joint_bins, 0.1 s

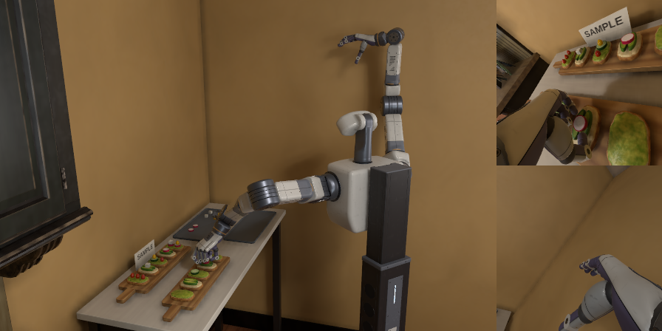R joints 147 19 -29 47 67 -102 11, 376 -179 867, 58 37 -72, 63 36 69, 96, tips 15 -12 123, 21 106 124, 4 106 125, -13 107 122, -28 104 102. L joints 62 118 -93 120 47 -67 111, 232 651 42, 0 0 -100, 1 -100 0, 22, tips 17 -21 107, 17 -73 108, 7 -44 72, -10 -41 62, -22 -39 57. Torso joints 695. Base. Camera -1286 1208 871, 86 -44 -25, -45 -89 -2

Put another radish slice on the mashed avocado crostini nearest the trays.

128 128 128 128 128 128 128 255 128 128 128 128 128 128 128 128 128 128 128 128 128 128 128 128 129 130 129 130 127 126 58 128 128 128 128 128 128 128 128 128 128 128 128 128 128 128 128 128 128 128
